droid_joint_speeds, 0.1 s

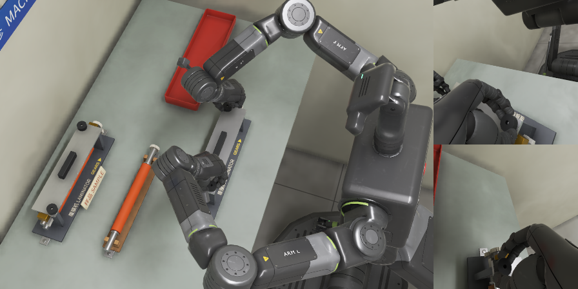R joints 125 11 -118 78 -59 112 2, 489 -128 117, 0 0 -100, -58 -82 0, 19, tips 17 31 124, 24 64 124, 5 65 125, -10 41 58, -21 40 53. L joints 123 41 -112 94 143 -76 -83, 443 134 118, 0 1 -100, 57 82 1, 19, tips 14 -30 123, 24 -63 125, 5 -65 125, -10 -40 60, -21 -40 54. Torso joints 181. Base. Camera 219 784 1456, 16 -49 -85, -95 -33 1

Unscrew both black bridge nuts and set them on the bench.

[0.43, 0.10, -0.16, 0.87, -0.71, -0.58, -1.41, 0.96, -0.005, -0.015, 0.005, 0.000, 0.000, 0.000, -0.003, 0.009, 0.005, -0.004, 0.008, -0.010, 0.000, 0.000, 0.000, 0.59, 0.45, -0.52, 0.84, -0.56, 1.37, 1.99, 0.95, -0.005, 0.041, 0.016, 0.003, -0.020, 0.007, 0.004, -0.021, 0.007, 0.000, 0.000, 0.000, 0.000, 0.000, 0.000, -0.011, 0.000, 0.000, 0.00]
